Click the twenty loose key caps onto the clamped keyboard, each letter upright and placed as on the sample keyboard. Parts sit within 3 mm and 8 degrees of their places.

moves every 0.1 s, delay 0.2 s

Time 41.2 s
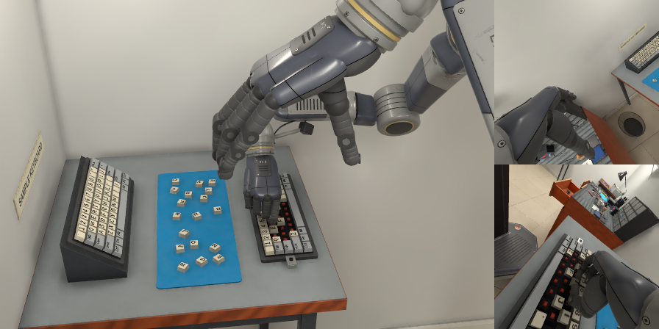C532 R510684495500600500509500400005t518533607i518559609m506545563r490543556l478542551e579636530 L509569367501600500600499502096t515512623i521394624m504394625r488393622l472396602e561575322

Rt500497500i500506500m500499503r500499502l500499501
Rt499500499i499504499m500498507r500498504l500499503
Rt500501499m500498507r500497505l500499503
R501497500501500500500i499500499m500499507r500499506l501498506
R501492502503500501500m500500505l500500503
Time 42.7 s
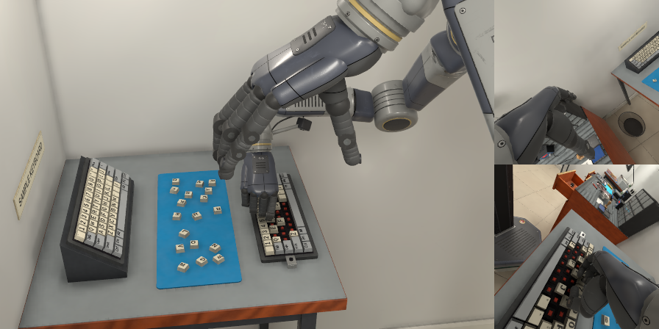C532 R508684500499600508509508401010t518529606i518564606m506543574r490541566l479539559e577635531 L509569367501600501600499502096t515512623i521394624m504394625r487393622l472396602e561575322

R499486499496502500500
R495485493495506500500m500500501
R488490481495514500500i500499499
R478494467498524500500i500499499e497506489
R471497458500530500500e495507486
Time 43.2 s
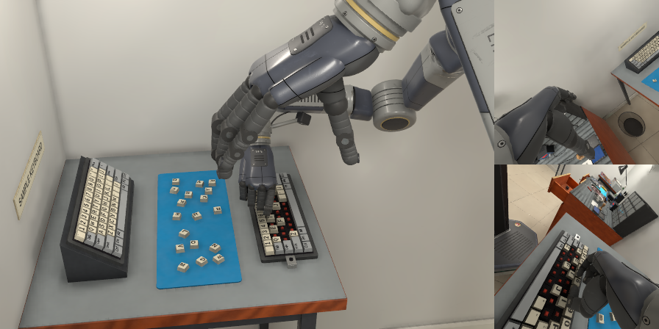C532 R506679498500600502502502400011t518529606i517566609m506543574r490541566l479539559e577636530 L509569367501600500600499502096t515512623i521394624m504394625r487393622l472396602e561575322

R468498455500533501500e493508483
R468500455500534501500
R469503456500533501500
R474510463500527501500
R483519475500519501500
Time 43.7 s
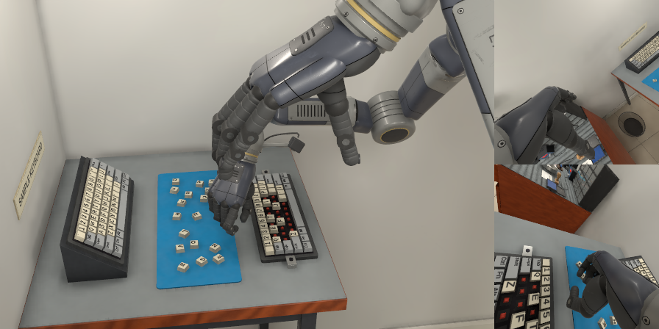C532 R490679475501600501446501416011t518529606i517565608m506543574r490541566l479539559e572639521 L509569367501600500600499502096t515512623i521394624m504394625r487393622l472396602e561575322

R492521487500510501500
R498516496500504501500
R501509500
hold
R501500501
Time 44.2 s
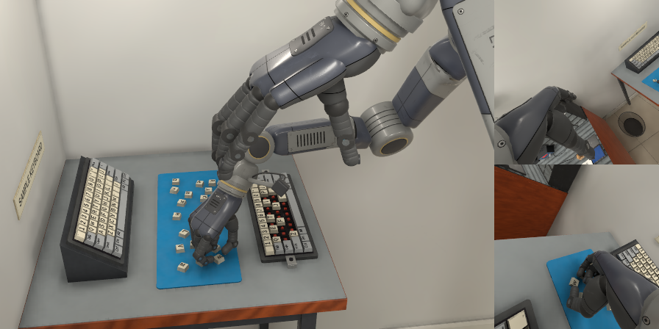C532 R484687465501600500427501431010t518529606i517565608m506543574r490541566l479539559e571641515 L509569367501600500600499502096t515512623i521394624m504394625r488393622l472396602e561575322

hold
hold
Rt500505500i501495500
hold
Ri501495500
Ri500495500
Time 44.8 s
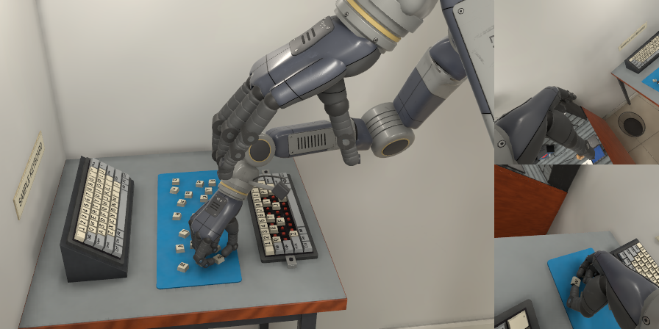C532 R484688465501600500428501431006t518532606i518562608m506543574r490541566l479539559e571641515 L509569367501600500600499502096t515512623i521394624m504394625r488393622l472396602e561575322

Rt500497500i500499500
Rt500500498i500497498m500500499r500500499l500500499
Rt500504497i501496497m500500497r500500497l500500497
Ri501495497
R501497501t500505498i501494497m500500497r500500497
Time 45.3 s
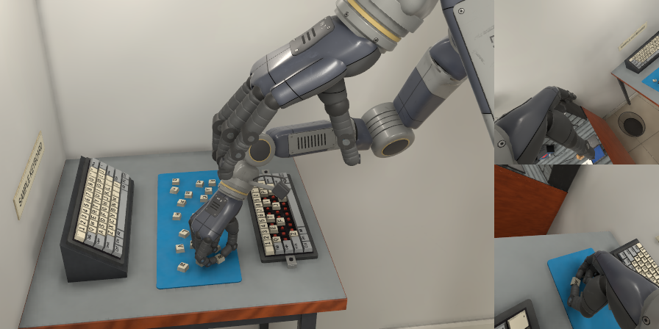C532 R484687465501600501428501431005t518532606i518560607m506543573r490541565l479539558e571641515 L509569367501600500600499502096t515512623i521394624m504394625r488393622l472396602e561575322

R501492500t500505498i501493497m500500497r500500497l501501498
R502487501500503501500m500500497l501501498
R504484503500507501500m500500497r500500497l500501498
R509485505499516500500
R514488507499528500500t500506497m500500497r500500497l500500498
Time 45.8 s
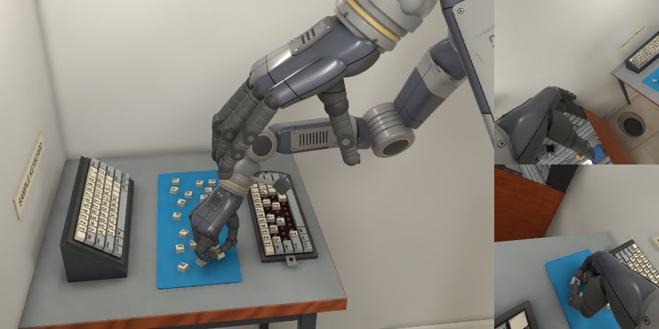C532 R484683466500600501424500435004t518532607i518559608m507543569r490541561l479540555e573642515 L509569367501600500600499502096t515512623i521394624m504394625r487393622l472396602e561575322

R518491509500535500500
R519493510501538500500m500500497r500501498l500501498
R519495509501539500500e520509480
R518498509500539500500e514506484
R518499510500538500500m500501498r499501499l500501499e508504487
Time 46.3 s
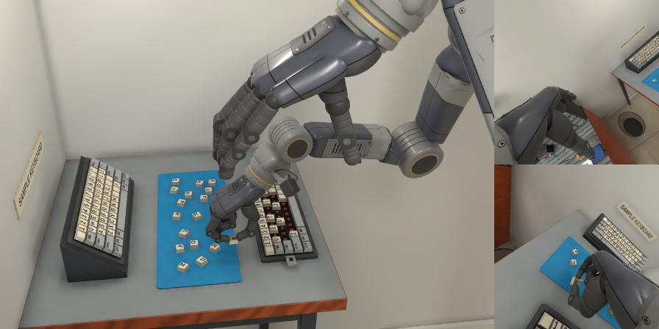C532 R493678470500600500400500492004t518532607i518559608m507543565r491541557l478541552e587649505 L509569367501600500600499502096t515512623i521394624m504394625r487393622l472396602e561575322

R519500510501538499500
R519500510501539499500
R519501510500539500500m500501500r500501499
R519502510500539500500
R519503510501539499500
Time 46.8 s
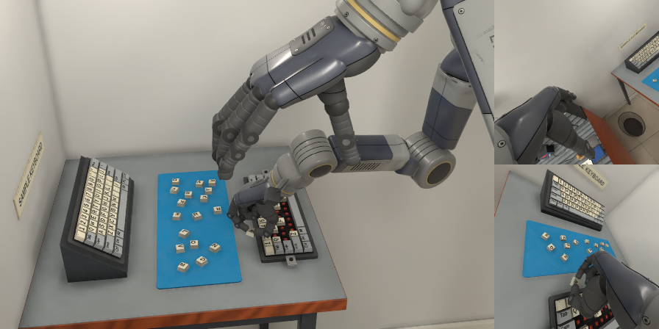C532 R502678476500600499421500561005t518532607i518559608m507544563r490542556l478542551e588650500 L509569367501600501600499502096t515512623i521394624m504394625r487393622l472396602e561575322

R518504510501538499500
R518505510500537499500
R515507508500531499500
R511509506500521499500
R506507504500512500500
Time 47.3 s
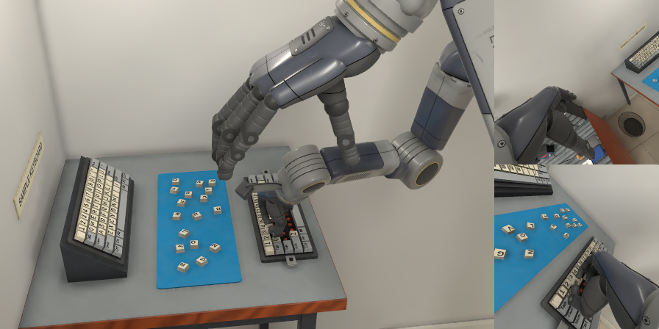C532 R511681481500600500477500597005t518532607i518559608m507545563r490543556l478542551e581649497 L509569367501600500600499502096t515512623i521394624m504394625r487393622l472396602e561575322

R503503502
hold
hold
R502501501500501499500
R502503501500503500500
R502503501e497498503
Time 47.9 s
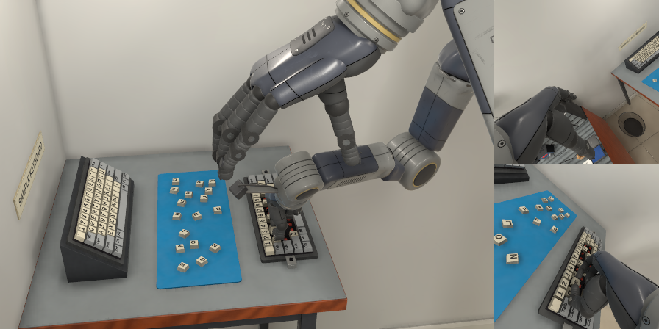C532 R513683482500600500488500599005t518532607i518559608m507545563r490543556l478542551e580649497 L509569367501600501600499502096t515512623i521394624m504394625r488393622l472396602e561575322

R502503501500501500500e497498503
R501501501e498499501
hold
hold
hold
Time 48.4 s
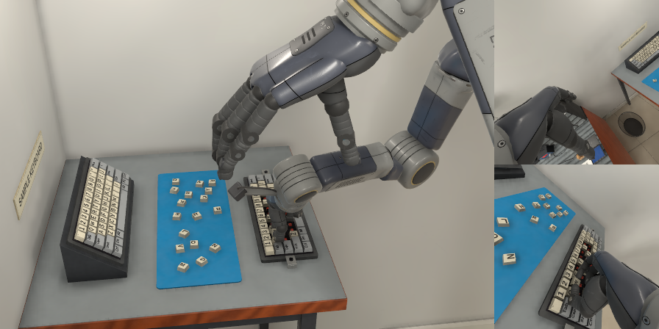C532 R513684482500600500491500600005t518532607i518559608m507545563r490543556l478542551e579648498 L509569367501600501600499502096t515512623i521394624m504394625r488393622l472396602e561575322

R500498500500498500500
R499497500500496500500
hold
R501501501
hold
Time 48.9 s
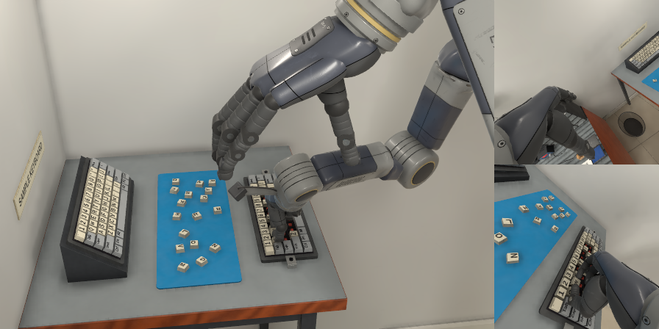C532 R513683482500600500487500599005t518532607i518559608m507545563r490543556l478542551e579648498 L509569367501600501600499502096t515512623i521394624m504394625r488393622l472396602e561575322

hold
hold
Rt500503498i501497499
Rt501500500i500499500
Rt500498500i500501500
Rt500496501i499503499
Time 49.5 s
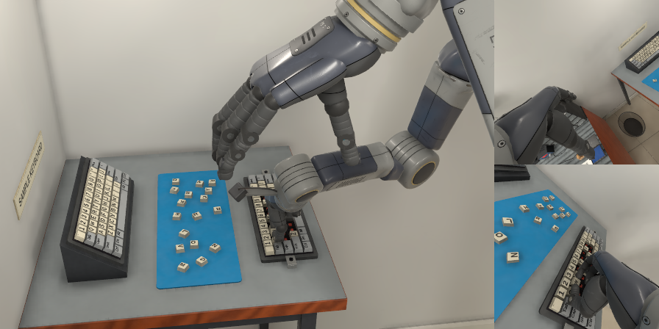C532 R513684482500600500487500599005t518532607i518560608m507545563r490543556l478542551e580648498 L509569367501600501600499502096t515512623i521394624m504394625r488393622l472396602e561575322

Rt499495501i499504500
Rt500498500i500504500m500499502r500499502l500499501
Rt500500499i500503500m500499506r500499504l500498503
Rt500501499l501498506
R501498500499500500500m500500506r500499506l500499503
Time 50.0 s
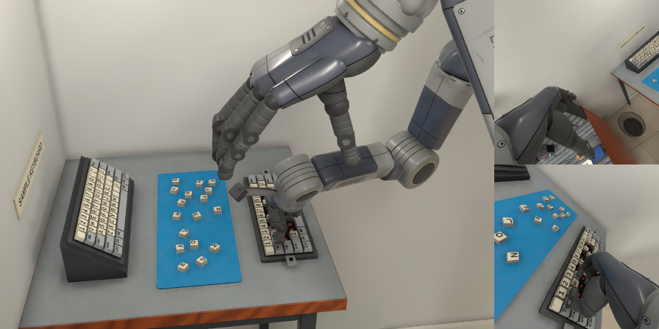C532 R513684482500600500487500599011t518528607i518564608m507544565r490542558l478541552e580648498 L509569367501600501600499502096t515512623i521394624m504394625r488393622l472396602e561575322

R502495499497500500500m500500506l501498503
R503495494495500500500r500499505l501499503
R505498487494500499500r500500502l501499503
R505502487495500499500r500500502
R503506494l500500501
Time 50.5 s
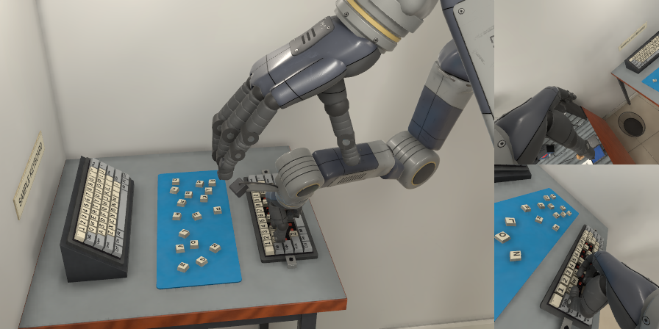C532 R514682478501600494487506599011t518529607i518565608m507544574r490540565l479539558e580648497 L509569367501600500600499502096t515512623i521394624m504394625r488393622l472396602e561575322

R502508499
R502508500
R502509500i499501502
hold
R502502499500499499500i499502504
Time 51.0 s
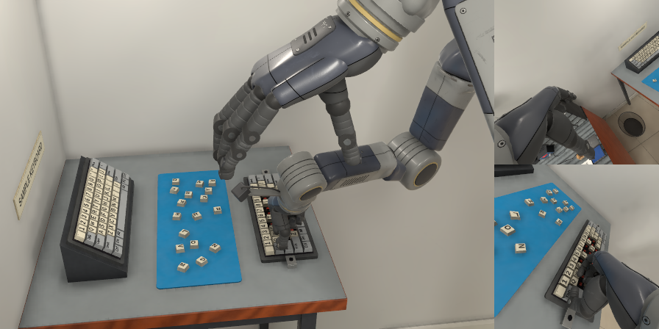C532 R514684477500600493488507599010t518529606i518564605m507544574r490541566l479539559e580649497 L509569367500600501600500502096t515512623i521394624m504394625r488393622l472396602e561575322

R501493498501499499500e499501493
R498488498503498500500i499502504e499501486
R493486497505495501500i500500501e495499488
R482489493505488501500i500499499e486496494
R467492489502480501500
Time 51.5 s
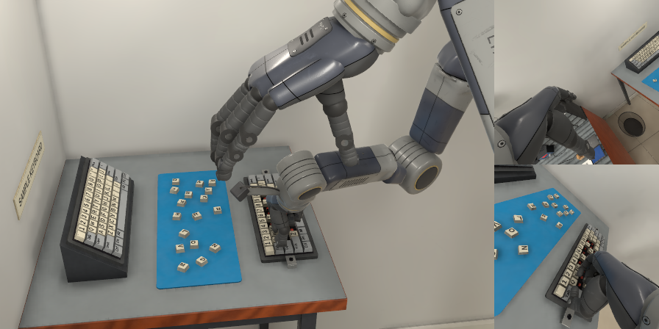C532 R513680476501600498483502599011t518529606i517566610m507544574r490541566l479539559e579649493 L509569367501600501600499502096t515512623i521394624m504394625r487393622l472396602e561575322

R457495486500475500500
R453497485500473500500
R453499484500472501500
R454500484499471501500
R454502485499472501500
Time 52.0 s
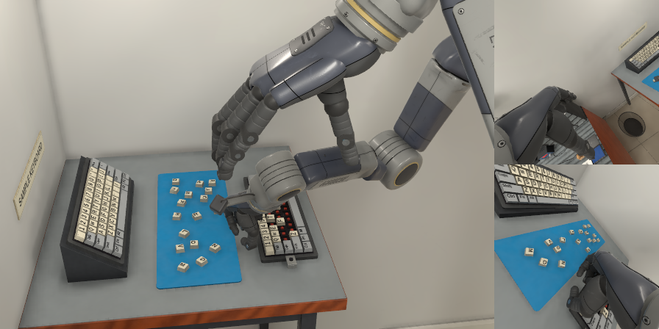C532 R490678468501600500442500581011t518529606i517565608m507544574r490541566l479539559e567644492 L509569367501600500600499502096t515512623i521394624m504394625r487393622l472396602e561575322

R454505485499473501500
R462510487499477501500
R475517492500484501500
R488519496500491501500
R497515499
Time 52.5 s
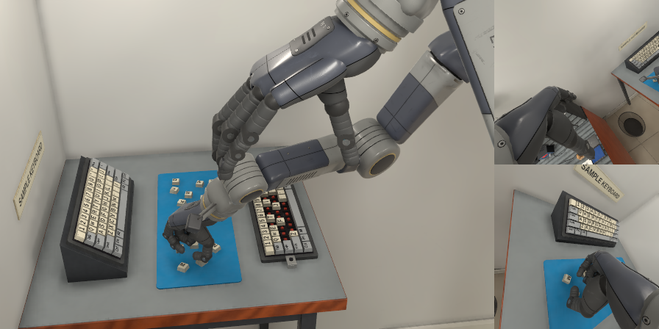C532 R468683460501600501413500549011t518529606i517565608m507544574r490541566l479539559e557638492 L509569367501600500600499502096t515512623i521394624m504394625r487393622l472396602e561575322

R501509500
hold
hold
hold
R501500500t500505500i501494500
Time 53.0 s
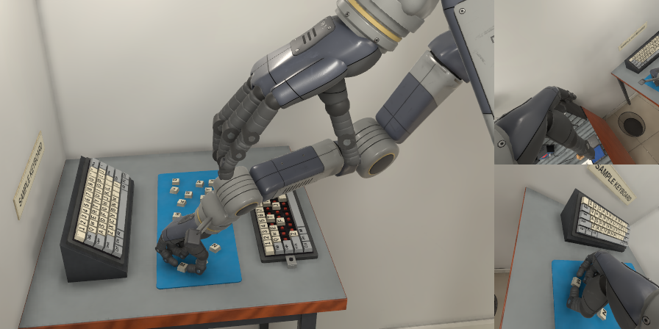C532 R467687459500600500411500546011t518529606i517565608m507544574r490541566l479539559e557638492 L509569367501600501600499502096t515512623i521394624m504394625r487393622l472396602e561575322

R502499499500499500500
R502499499
R502499500i501494500
Rt500499499i500498498
Rt500501498i500496497m500500498r500500498l500501499
Rt501505497i501495496m500500497r500500497l501500497
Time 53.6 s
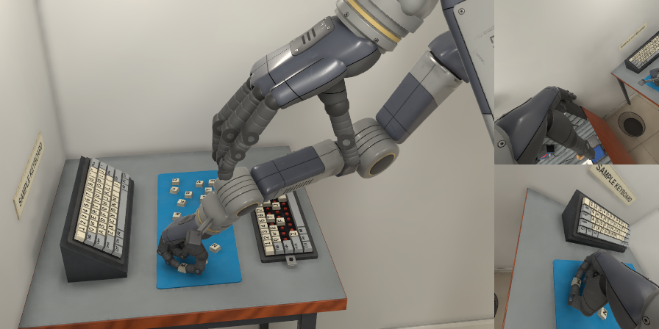C532 R468687459500600500411500545005t518532607i518559609m507544574r490541566l479539559e557638492 L509569367501600501600499502096t515512623i521394624m504394625r488393622l472396602e561575322

R501499501m500500497
R501495501t500506497i501493497m500500497r500500497l501501497
R502490502m500500497r500500497l501500498e498498504
R505485505499496500500m500500497l500500498e503501509
R510484509499489500500m500500497r500500497l500500498e512506514
